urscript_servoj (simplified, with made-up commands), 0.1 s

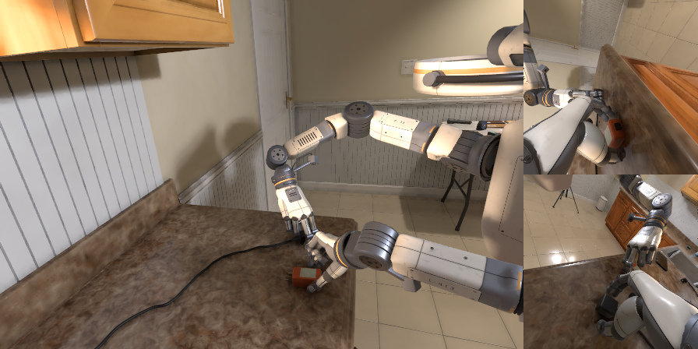R joints -52 113 30 71 150 -77 -95, 396 -369 21, -7 1 -100, 18 98 0, 52, tips 15 13 124, 24 80 126, 6 80 125, -10 40 67, -21 39 59. L joints 80 -4 -84 61 107 -47 -90, 468 -229 20, 47 -40 -79, 65 76 0, 58, tips 15 -10 125, 24 -83 126, 6 -83 125, -10 -40 66, -22 -39 60. Torso joints 543. Camera 773 196 478, -39 -84 -37, -89 45 -8
right: servoj([-0.9102, 1.9672, 0.5272, 1.2469, 2.6174, -1.3496, -1.6644])
right: rq_move(117)
right: set_thumb([0.015, 0.013, 0.124])
right: set_index([0.024, 0.080, 0.126])
right: set_middle([0.006, 0.080, 0.125])
right: set_ring([-0.010, 0.040, 0.067])
right: set_little([-0.021, 0.039, 0.059])
left: servoj([1.3911, -0.0675, -1.4688, 1.0702, 1.8595, -0.8134, -1.5790])
left: rq_move(100)
left: set_thumb([0.015, -0.010, 0.125])
left: set_index([0.024, -0.083, 0.126])
left: set_middle([0.006, -0.083, 0.125])
left: set_ring([-0.010, -0.040, 0.066])
left: set_little([-0.022, -0.039, 0.060])
set_torso([0.543])

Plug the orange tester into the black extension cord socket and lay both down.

right: rq_move(123)
right: set_thumb([0.015, 0.016, 0.124])
right: set_index([0.024, 0.078, 0.126])
right: set_middle([0.006, 0.078, 0.125])
right: set_little([-0.021, 0.040, 0.059])
left: servoj([1.3911, -0.0670, -1.4686, 1.0713, 1.8592, -0.8136, -1.5775])
left: rq_move(101)
left: set_thumb([0.015, -0.011, 0.125])
left: set_index([0.024, -0.082, 0.126])
left: set_middle([0.006, -0.082, 0.125])
left: set_ring([-0.011, -0.040, 0.066])
left: set_little([-0.021, -0.039, 0.060])
